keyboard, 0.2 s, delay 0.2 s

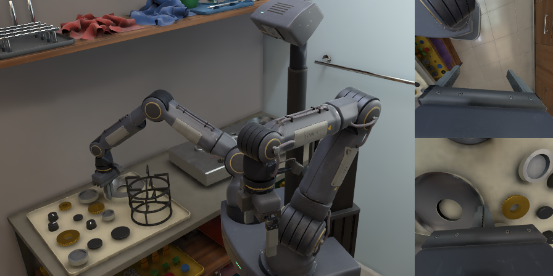R -439 951 1469, 0 100 0, -51 0 -86, 3. L 83 613 770, 0 100 0, 30 0 -95, 110. Base. Camera 1781, -2 44 90, 100 5 0

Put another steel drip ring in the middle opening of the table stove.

R> d6 r25 w12 e2 x3
